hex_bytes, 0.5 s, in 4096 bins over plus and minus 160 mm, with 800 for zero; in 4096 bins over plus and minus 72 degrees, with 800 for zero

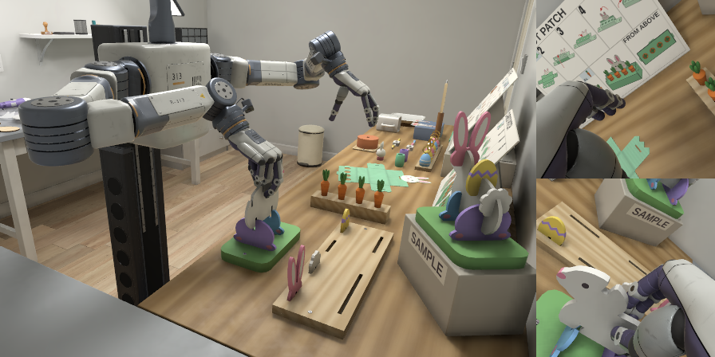R 4 332 804, 6 100 -4, 88 -8 -46, 1, tips 14 38 124, 23 53 125, 6 53 125, -10 43 56, -22 42 51. L 247 242 1130, 0 100 0, -88 0 47, 96, tips 15 12 123, 21 -106 124, 4 -106 125, -13 -107 122, -28 -104 102. Camera 471, 1 36 93, 100 -3 0

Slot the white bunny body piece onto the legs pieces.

8027F6896800800800FFF800800800800800800800800800800800800800800800800800800800800800000800800800800800800800800800800800800800800800
